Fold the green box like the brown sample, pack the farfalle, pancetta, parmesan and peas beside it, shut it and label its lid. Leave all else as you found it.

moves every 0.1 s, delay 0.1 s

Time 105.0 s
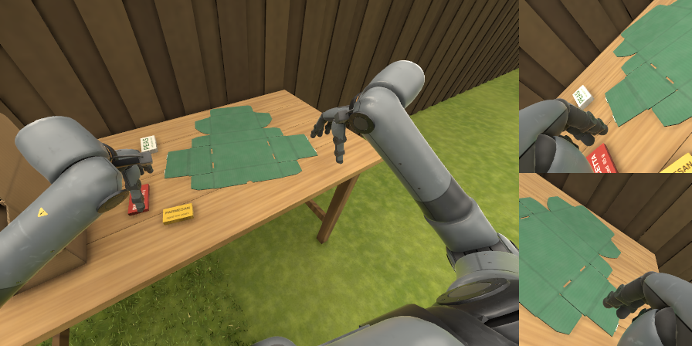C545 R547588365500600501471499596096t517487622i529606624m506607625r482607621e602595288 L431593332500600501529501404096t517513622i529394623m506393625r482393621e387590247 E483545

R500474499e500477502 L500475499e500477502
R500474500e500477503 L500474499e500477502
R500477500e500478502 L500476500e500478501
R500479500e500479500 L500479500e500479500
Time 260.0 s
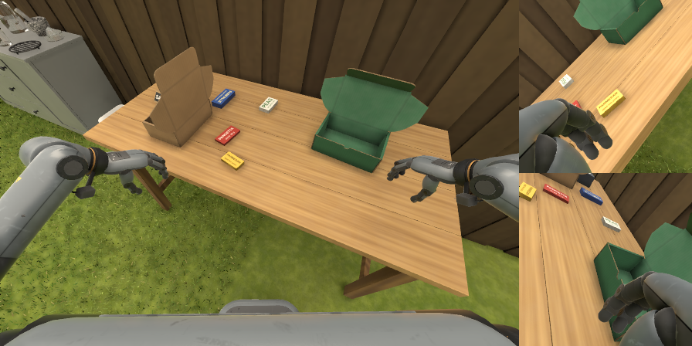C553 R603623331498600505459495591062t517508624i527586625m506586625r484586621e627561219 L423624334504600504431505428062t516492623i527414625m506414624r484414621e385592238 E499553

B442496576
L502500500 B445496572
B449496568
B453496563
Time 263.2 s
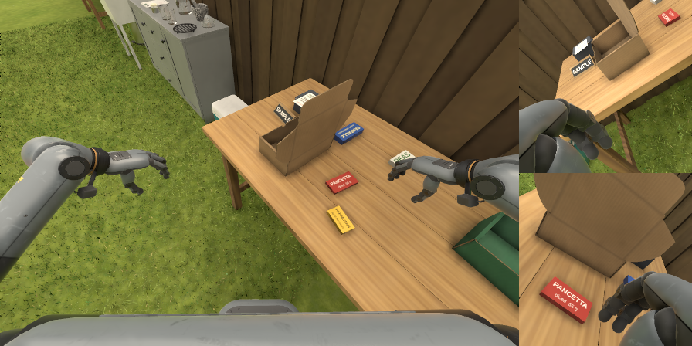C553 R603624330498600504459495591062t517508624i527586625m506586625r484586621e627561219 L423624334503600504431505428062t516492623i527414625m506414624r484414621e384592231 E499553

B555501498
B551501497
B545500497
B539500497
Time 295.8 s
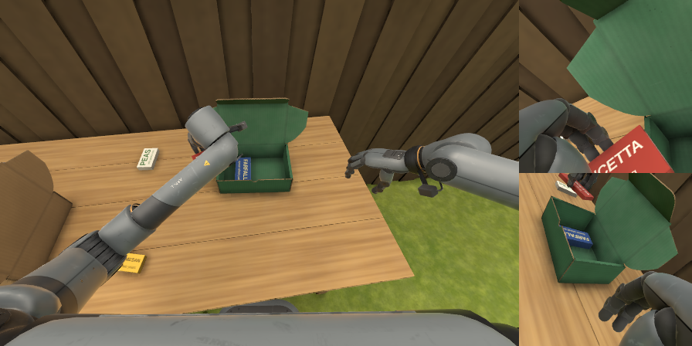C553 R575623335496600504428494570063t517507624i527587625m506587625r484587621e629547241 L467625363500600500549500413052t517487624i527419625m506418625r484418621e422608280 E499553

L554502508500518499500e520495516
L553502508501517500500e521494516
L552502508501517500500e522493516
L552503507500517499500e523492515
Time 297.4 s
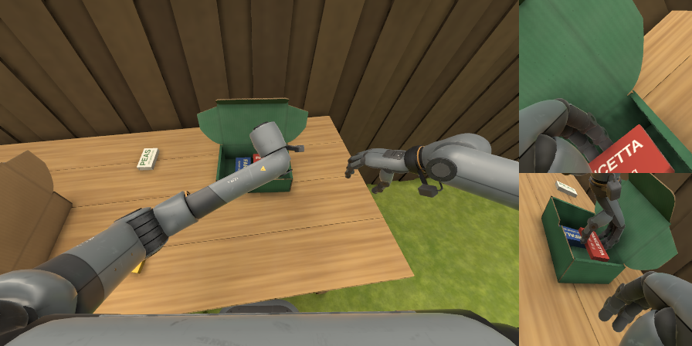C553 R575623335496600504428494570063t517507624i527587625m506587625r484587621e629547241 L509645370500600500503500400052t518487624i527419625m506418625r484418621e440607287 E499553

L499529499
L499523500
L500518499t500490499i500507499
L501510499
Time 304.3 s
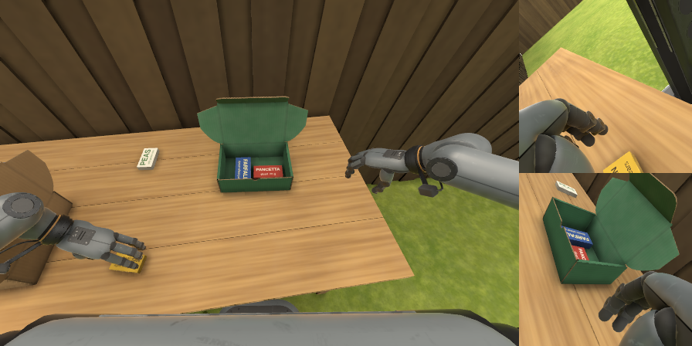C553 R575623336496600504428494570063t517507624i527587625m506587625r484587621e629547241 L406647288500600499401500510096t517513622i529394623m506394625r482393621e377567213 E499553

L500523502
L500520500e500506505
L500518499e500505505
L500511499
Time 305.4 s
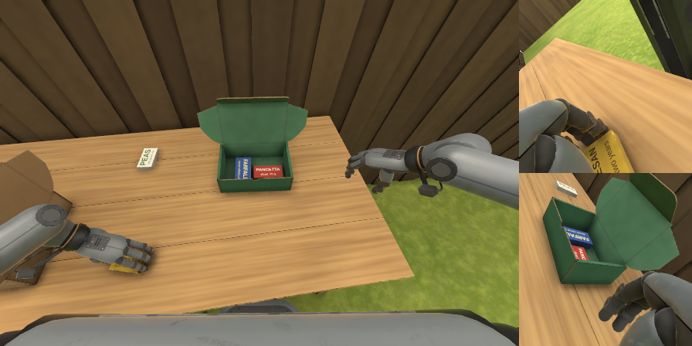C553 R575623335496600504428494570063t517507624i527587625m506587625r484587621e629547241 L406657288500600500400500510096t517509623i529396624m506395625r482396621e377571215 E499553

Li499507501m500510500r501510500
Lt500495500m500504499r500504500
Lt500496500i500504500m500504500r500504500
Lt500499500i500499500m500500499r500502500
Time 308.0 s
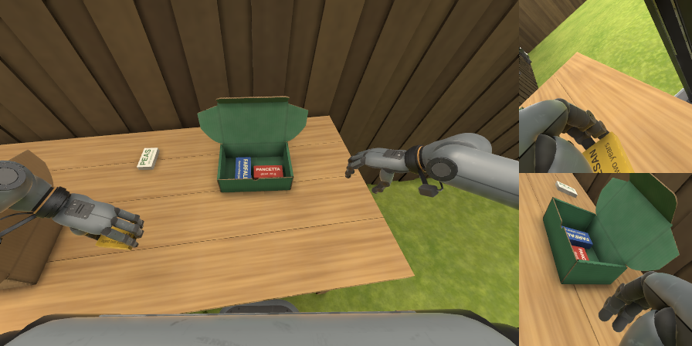C553 R575623336496600504428494570063t517507624i527587625m506587625r484587621e629547241 L416626299500600500400500508081t518501624i528404625m506403624r483408621e374560221 E499553

L537497539500498500500
L536497538
L537497538501498499500
L538498539501497499500
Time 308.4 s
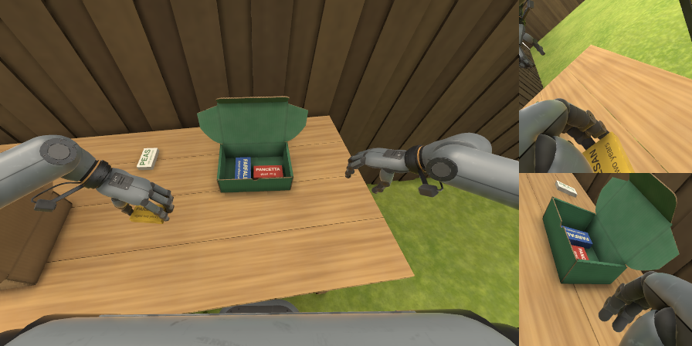C553 R575623335496600504428494570063t517507624i527587625m506587625r484587621e629547241 L432625315499600499400499506081t518501624i528404625m506403624r483408621e373561241 E499553

L539499539t499492501m500504501
L540500539502499499500
L541500539506498500500
L540500538510498500500
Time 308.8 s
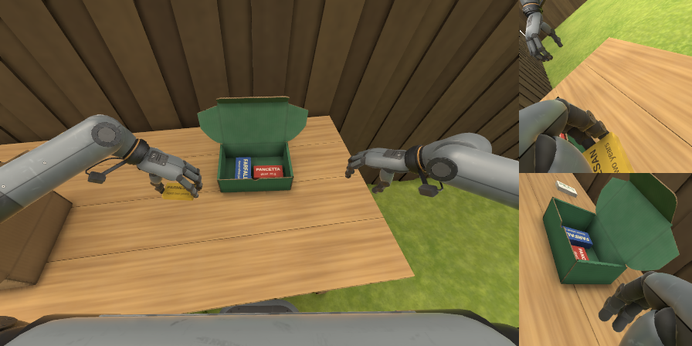C553 R575623335496600504428495570063t517507624i527587625m506587625r484587621e629547241 L450624334499600504400499502081t517501624i528404625m506403625r483408621e379575259 E499553

L540501537512498499500
L540502536512498499500
L540503537512498500500
L540503537512499500500
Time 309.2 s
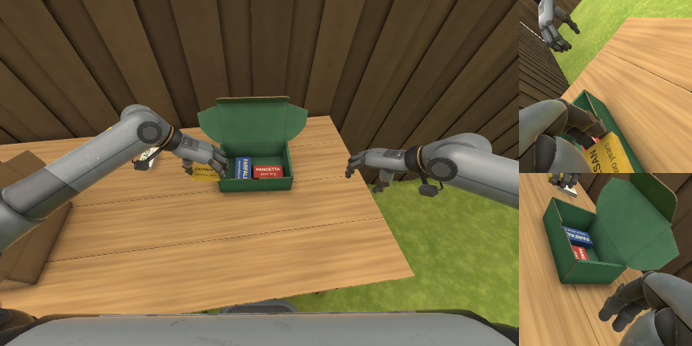C553 R575623335496600504428494570063t517507624i527587625m506587625r484587621e629547241 L465625349499598518400499500081t517501624i528404625m506403625r483408621e388583272 E499553

L540503537513499500500
L539504536513498500500
L535509532511499500500
L530515526509499500500t502492501
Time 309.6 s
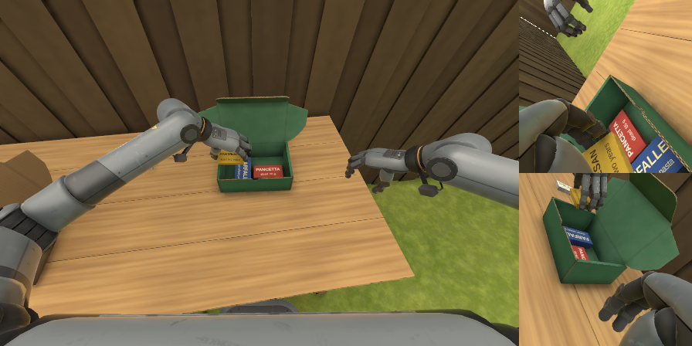C553 R575623335496600504428494570063t517507624i527587625m506587625r484587621e629547241 L481627364498594534400499497081t517501624i528404625m506403625r483408621e400589283 E499553

L518512516506499500500
hold
hold
L500500499
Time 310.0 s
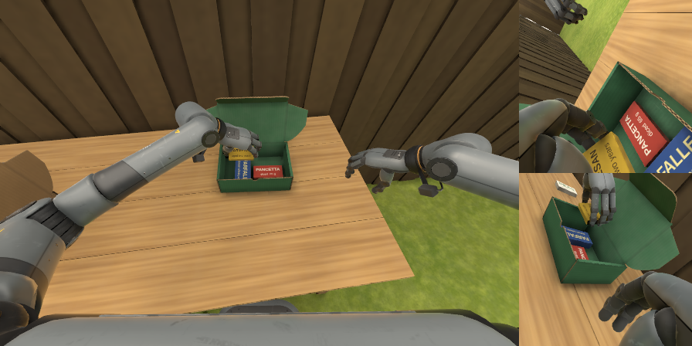C553 R575623335496600504428494570063t517507624i527587625m506587625r484587621e629547241 L485630369498592539400499496081t518501624i528404625m506403625r483408621e404591285 E499553

L501502500
L501517503494500499500t499492501
L501533506487499499500
L500536506483499499500
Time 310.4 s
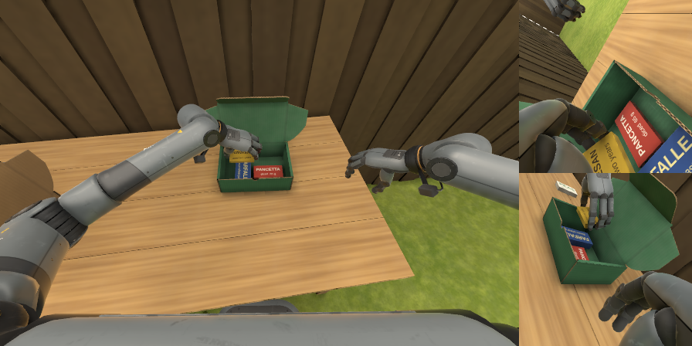C553 R575623336496600504428494570063t517507624i527587625m506587625r484587621e629547241 L486637370499595530400500496081t517501624i528404625m506403625r483408621e407592287 E499553

L500530504482500499500
L500524503482500499500
L500521502483500500500
L500513501489500500500
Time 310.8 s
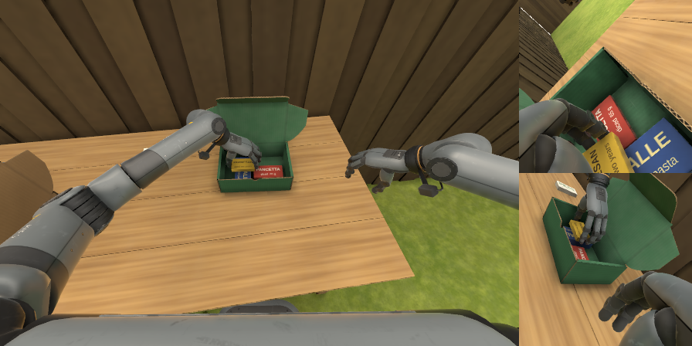C553 R575623335496600504428494570063t517507624i527587625m506587625r484587621e629547241 L486649370500600503400500496081t517501624i528404625m506403625r483408621e418592294 E499553

L500504500
hold
hold
hold
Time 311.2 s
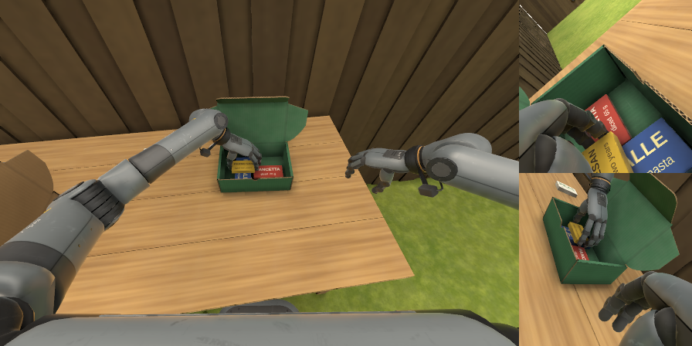C553 R575623335496600504428494570063t517507624i527587625m506587625r484587621e629547241 L486650370500600500400500496081t517501624i528404625m506403625r483408621e419591296 E499553

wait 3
Lt501493501m500503500
Lt500498500i500501500m500501500
Lt500501500i500499500m500499500
Lt500501500r500498500
Lt500501500i500498500m500498500r500497500
Lt500502500i500498500m500497500r500496500
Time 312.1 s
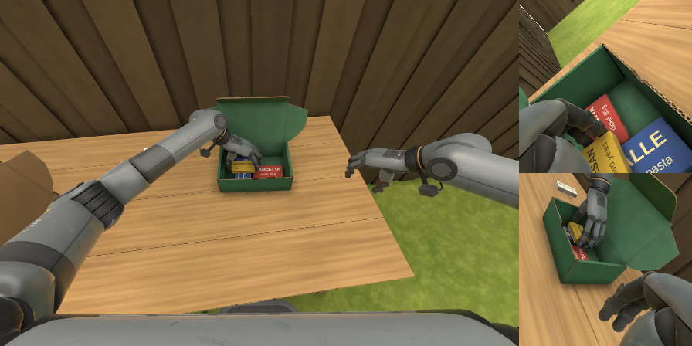C553 R575623335496600504428494570063t517507624i527587625m506587625r484587621e629547241 L486650370500600500400500496086t516504624i528402625m506402625r483406621e419591295 E499553

Lt500504500i500497500m500496500r500496500
Li500497500m500496500r500495500
Lt501503500i500497500m500497500r499492500
Lt501502500
L500499500t500502500
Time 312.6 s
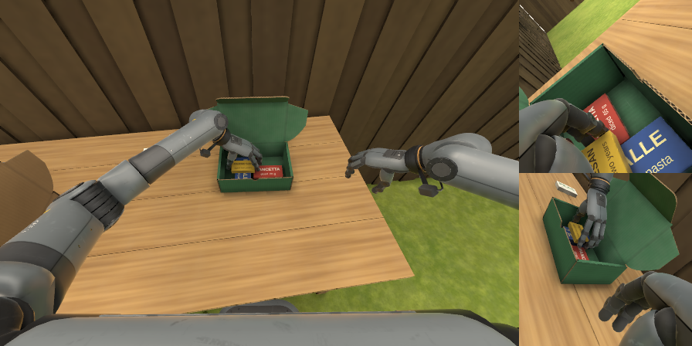C553 R575623335496600504428494570063t517507624i527587625m506587625r484587621e629547241 L486650370500600500400500496094t517508623i529398625m506397625r482398621e419591295 E499553

L500492499506500500500t500502500i500499500m500499500
L500484498513500501500i500499500
L500479497516500501500
L500477497517500500500
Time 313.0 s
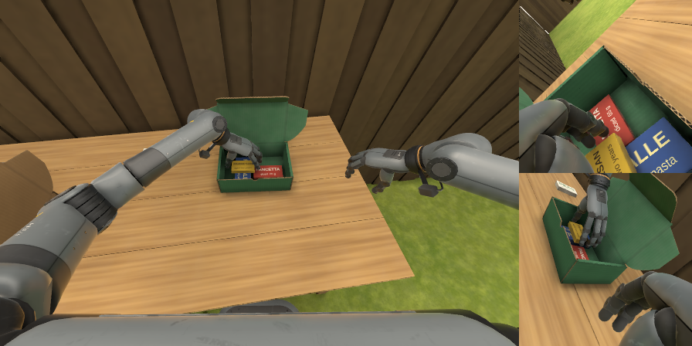C553 R575623335496600504428494570063t517507624i527587625m506587625r484587621e629547241 L486646370499599512400499496096t517510623i529396624m506396625r482396621e412592291 E499553

L500471497517500500500
L500466497515499500500m500500499
L493475498508494499500
L484489497499487496500t500499500i500501500m500501499r500501500
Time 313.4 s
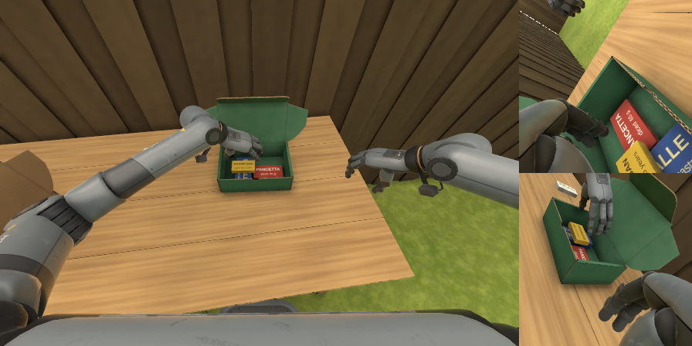C553 R575623335496600504428494570063t517507624i527587625m506587625r484587621e629547241 L485633370499594535400501494096t517510623i529397624m506396625r482396621e404591285 E499553

L479496497495483494500m500501500
L478497497494483494500t500499500i500501500m500502500r500502500
L479497496494483494500
L479497496494483494500t500499500i500501500
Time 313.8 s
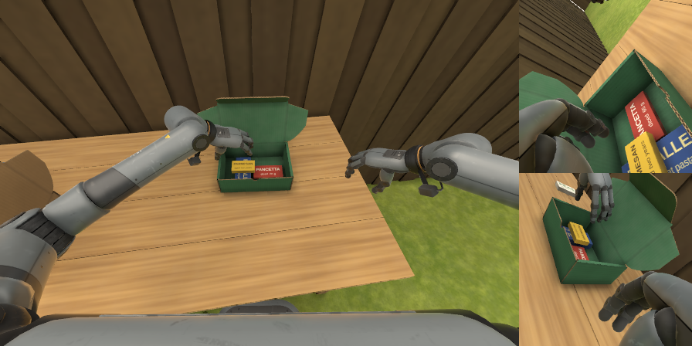C553 R575623335496600504428494570063t517507624i527587625m506587625r484587621e629547241 L476630368499596527406508467094t517509623i529398625m506398624r482398621e399593278 E499553

L479497497494483495500
L479497496494483495500t500499500i500501500m500501500r500501500
L479498496494483494500i500501500
L479497496494483494500t500499500i500501500m500502500r500502500
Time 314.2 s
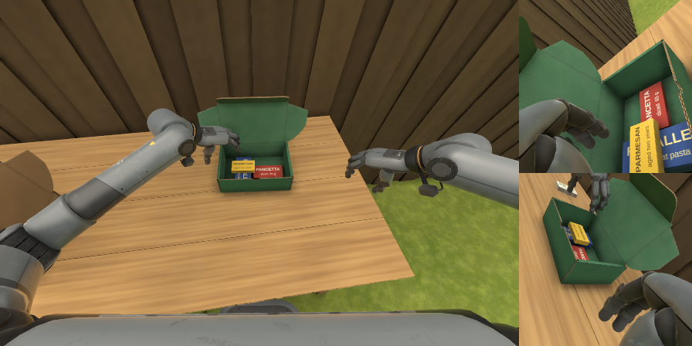C553 R575623335496600504428494570063t517507624i527587625m506587625r484587621e629547241 L467629366501598519417511446092t517508623i529399625m506399624r483399621e395594271 E499553

L478497497494482495500i500501500
L478497497495483495500t500498500i500501500r500502500
L479497497495483494500i500501500
L479497497494483494500i500501500m500501500
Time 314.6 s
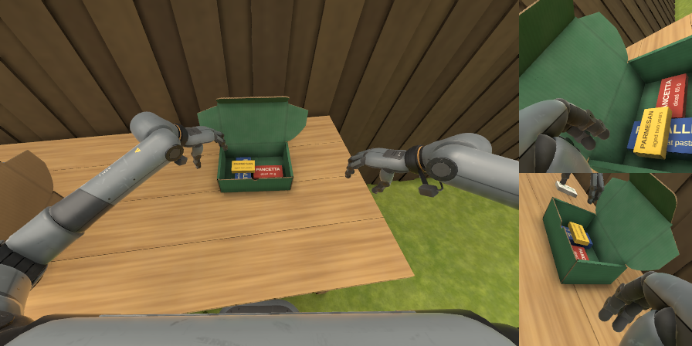C553 R575623335496600504428494570063t517507624i527587625m506587625r484587621e629547241 L457628364507599511438513423089t517506623i528401625m506400624r483401621e393596265 E499553

L479498498494483495500i500501500
L479498498494483495500t500499500i500501500m500502500r500501500
L479498499494483494500i500501500
L480499499494484495500
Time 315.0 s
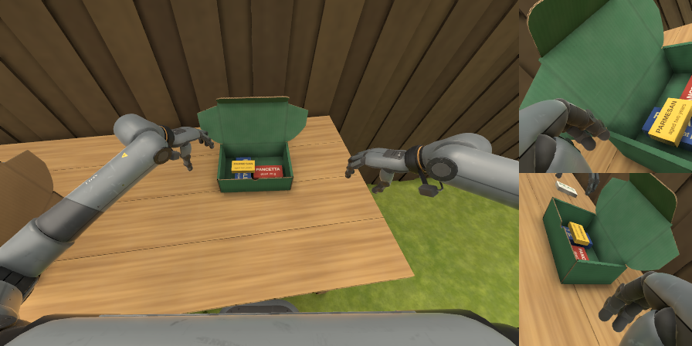C553 R575623335496600504428494570063t517507624i527587625m506587625r484587621e629547241 L448627363514599504461510409086t517504623i528402625m506402624r483402621e391597260 E499553

L487500500497489497500
hold
hold
hold
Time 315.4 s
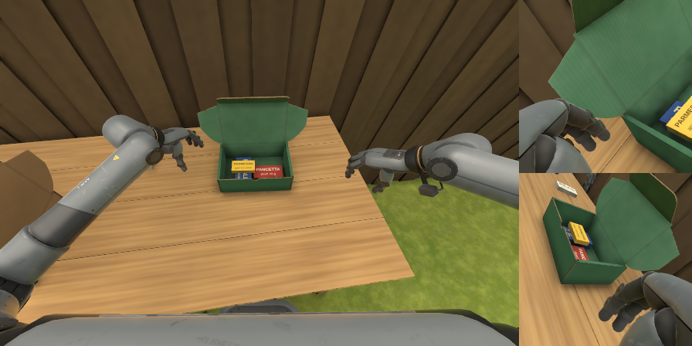C553 R575623335496600504428494570063t517507624i527587625m506587625r484587621e629547241 L445627363517599503470508405085t517504623i528403625m506402624r483402621e391598258 E499553

hold
hold
hold
hold
L492499500497493498500t499499500i500501500r500501500
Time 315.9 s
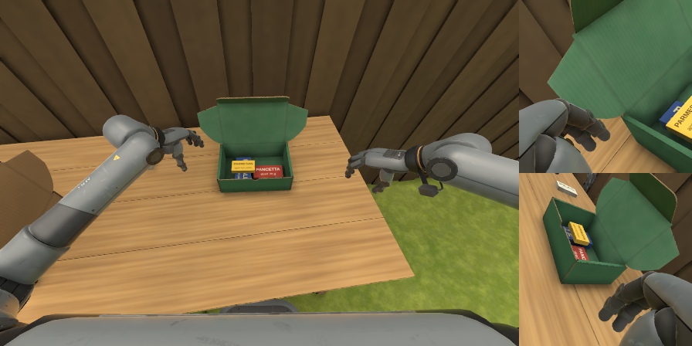C553 R575623335496600504428494570063t517507624i527587625m506587625r484587621e629547241 L445627363517599503471508405085t517504623i528403625m506402624r483402621e391598258 E499553

L483499501495486495500m500502500r500502500
L479500502494483494500i500501500
L479501502494482494500
L479501503496482496500
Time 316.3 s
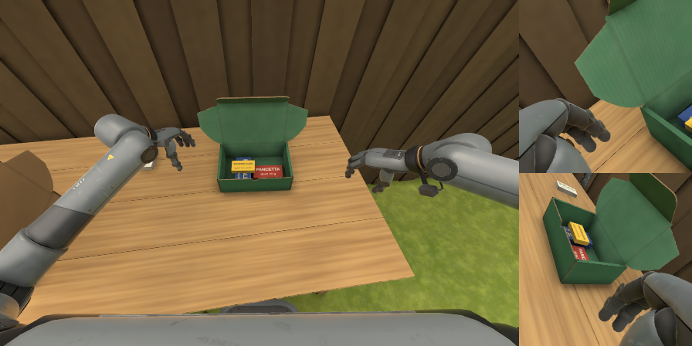C553 R575623335496600504428494570063t517507624i527587625m506587625r484587621e629547241 L437627364524597500493502400083t517503623i528404625m506404624r483403621e392599256 E499553

L480501503498482498500
L481501503500481500500
L481501504500481501500
L481501505500481501500
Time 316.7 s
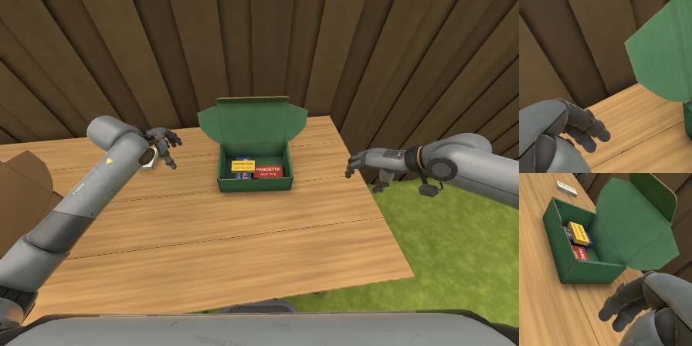C553 R575623335496600504428494570063t517507624i527587625m506587625r484587621e629547241 L428627366525597506525500403083t517503623i528404625m506404624r483404621e393601255 E499553

L481502506500481500500
L482503506500481500500e505504502
L482503507500481501500
L482503508500481501500
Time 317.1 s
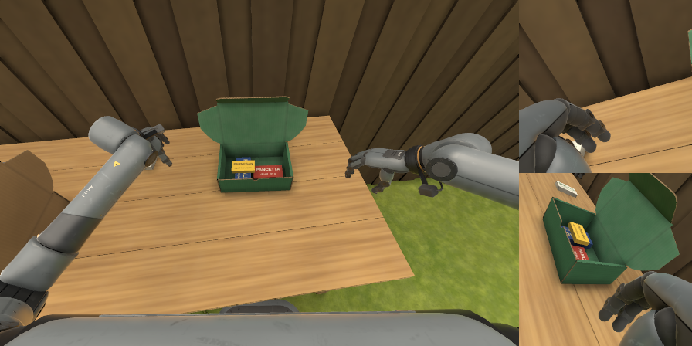C553 R575623335496600504428494570063t517507624i527587625m506587625r484587621e629547241 L421628369523597512549500413083t517503623i528404625m506404624r483404621e396603256 E499553

L482504508500481500500
L482504509500481501500
L483504510500481501500
L483504510500482501500
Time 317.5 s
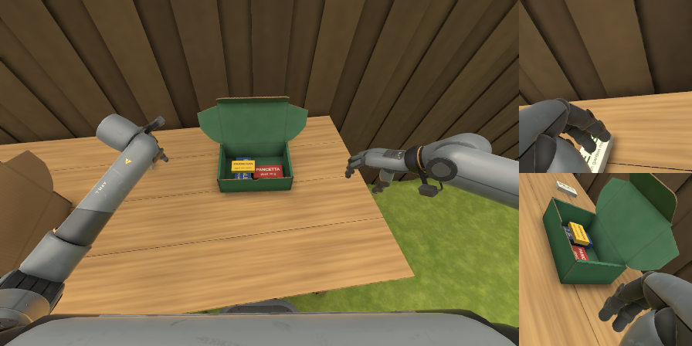C553 R575623335496600504428494570063t517507624i527587625m506587625r484587621e629547241 L413630373518597518572500430083t517503623i528404625m506404624r483404621e400606260 E499553

L482504510500482501500
L482504511500481500500
L483504511500481500500
L483504511500481501500
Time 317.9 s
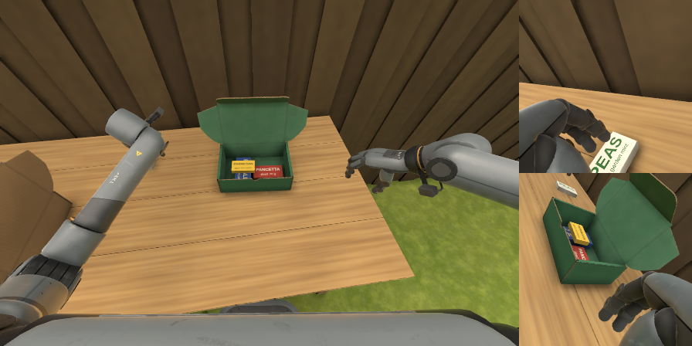C553 R575623335496600504428494570063t517507624i527587625m506587625r484587621e629547241 L405632378513597522588499453083t517503623i528404625m506404624r483404621e405606267 E499553

L482504511500481501500e509495519
L482504511501481501500e509494520
L482504510500481501500e511494521
L484505510500481500500e512493522
